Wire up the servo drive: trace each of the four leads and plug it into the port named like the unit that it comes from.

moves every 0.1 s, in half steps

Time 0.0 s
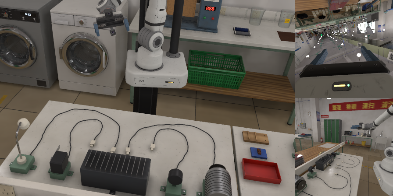C535 R472622540523507403597485521110e521569646

hold
R500494500
R500480500e501482501
R500462500e500464500
R500454500e499452499
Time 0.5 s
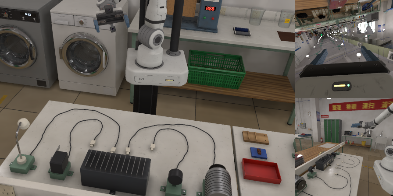C535 R472616540523507403597485521110e522566646

R500460500e497454497
R500472500e497466497
hold
hold
hold
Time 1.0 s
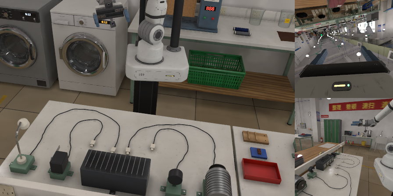C535 R472612540523507403597485521110e521559646

hold
R500498500
hold
R501504499501500501500
R501518496507498504500
R503542491513496509500
R504570487522494515500
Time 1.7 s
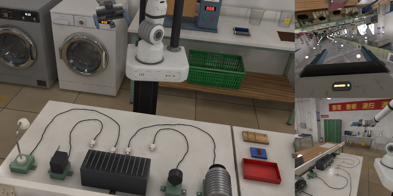C535 R473616539524512404597487522110e520559645

R507596487531490523500
R507618490539486531500
R507638496544480538500
R504652504547474546500
R501662514550466555500
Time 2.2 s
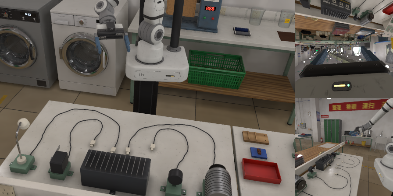C535 R474642537527545415595503532110e510559636

R495666523550458563500
R487664529548448569500
R476656529544440573500
R467642524538430576500
R464626513534422578500
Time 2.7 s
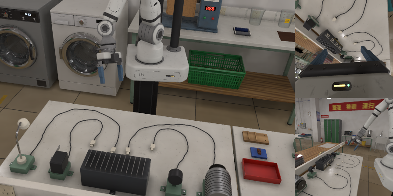C535 R470686544513588455552532579110e496563617

R463610496527414577500
R468594476518408574500
R480582457510406569500
R499572439504404564500
R519564427498404555500
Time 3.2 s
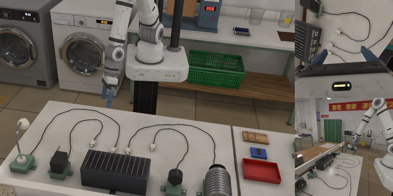C535 R464710536483593466460525588110e491572594

R540556422495406547500
R559550424490412540500
R571544432487418532500
R579538442485426525500
R578532455486436517500
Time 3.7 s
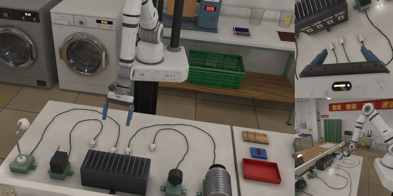C535 R478722518487583446406506532110e493584575

R572526466488448513500
R561520475490460507500
R545514484493470504500
R525506493496482502500
R510502498
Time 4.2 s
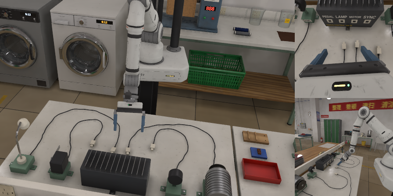C535 R492727512501578438400500499110e496590568

hold
hold
R500506497500500500460
R501510496500500500460
R500514494500500500460
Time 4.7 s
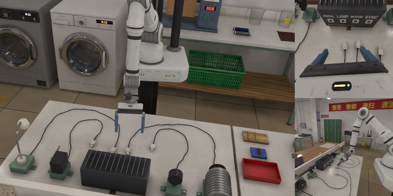C535 R493728512501578438400500499100e496591567

R500514494500500500460
R500516494500500500460
R501514493500500500460
R501514493500500500460
R501512496500500500467
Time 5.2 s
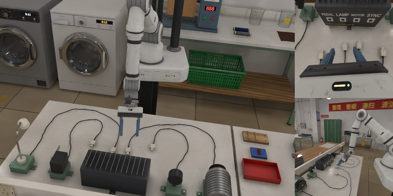C535 R493732510501578438400500498055e495595564

hold
hold
hold
R500500500
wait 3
R498518490
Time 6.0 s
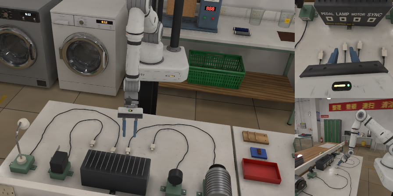C535 R493733510501578438400500498036e495596563

R496540480
R495560473
R496562475
R498552485
R500536492
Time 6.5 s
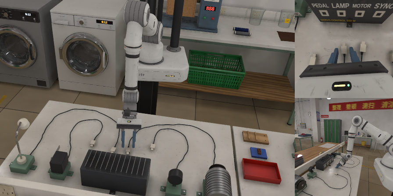C535 R492745504501578438400500498036e494608555

R498518496
hold
R500500500
R500500500500502500464
hold
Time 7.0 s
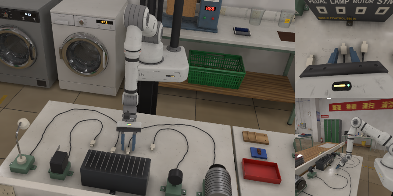C535 R492748504501578438400500499034e493610554

hold
hold
hold
hold
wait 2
R500482497
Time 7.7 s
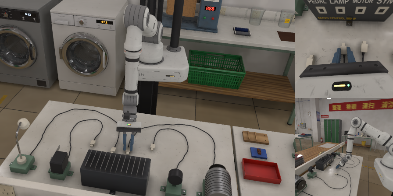C535 R492748504501578438400500499019e494610554

R495466490
R482454478500506500500
R466456469500512500500
R453474459500518500500
R447494457500520500500
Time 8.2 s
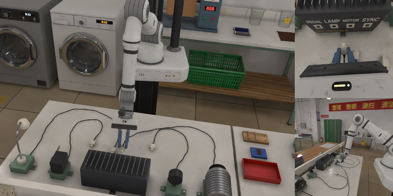C535 R485739497495578438400500508019e493604558

R457508455500516500500
R472510460499510501500
R488508469
R494506480
R498502490
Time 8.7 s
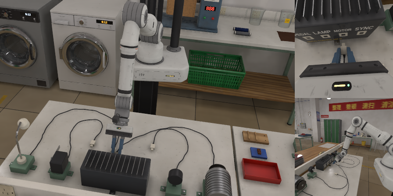C535 R480741488491578438401500514019e491608555

hold
hold
R500500500
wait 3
R498490490
R494482480
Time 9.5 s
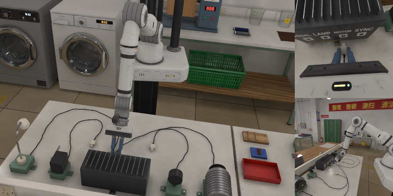C535 R479740487491578438401500514019e491608555

R494482478
R494490480
R497496486
R498498487
R500498492
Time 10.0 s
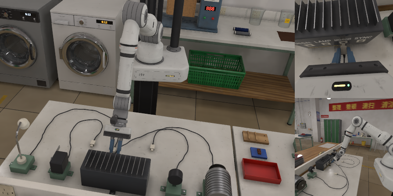C535 R478739483491578438401500514019e491608556

R500498492
R498500493
R498500490
hold
hold
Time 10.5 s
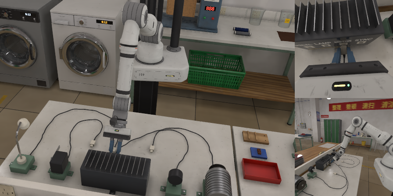C535 R478739481491578438401500514019e492608555

hold
R498498487
R498498482
R498498479
R496500480
R496500480
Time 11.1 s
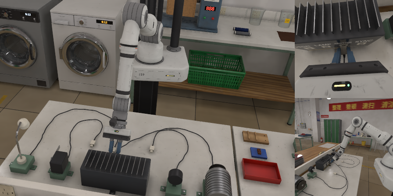C535 R478738480491579439401500515019e492609555

hold
hold
R500498497
R500498503
hold
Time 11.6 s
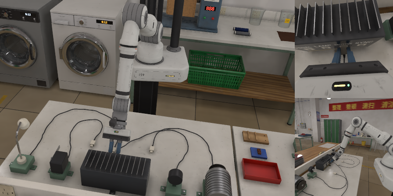C535 R478739479491578438401500514019e492609555

hold
R500498503500500500512
hold
hold
hold
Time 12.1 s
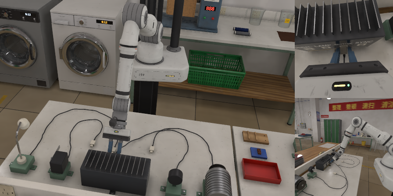C535 R478738480491578438401500514030e492609555

R501500501
hold
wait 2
R502486510500500500505
R502470524
R503460544500502500500
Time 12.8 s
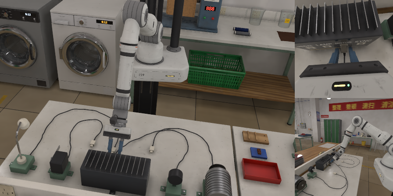C535 R478736482491578438401500514032e492606557

R499464562500504500500
R496482581500506500500
R493498592500508500500
R493508589500508500500
R494508574500506500500
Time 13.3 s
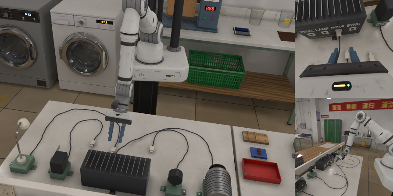C535 R477732502488578438402500519036e491597563

R496506551500504500500
R498504534
R499502518500502500500
hold
hold
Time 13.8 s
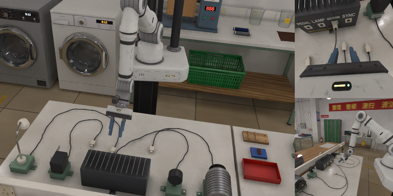C535 R477733510486578438402500522036e489596564

hold
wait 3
R498520490
R495540479
R495558470
R495562473
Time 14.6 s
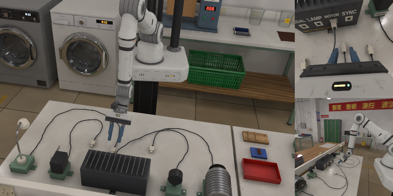C535 R476740506486578439402500522036e488603560

R497552483
R497536489
R498518496
hold
hold
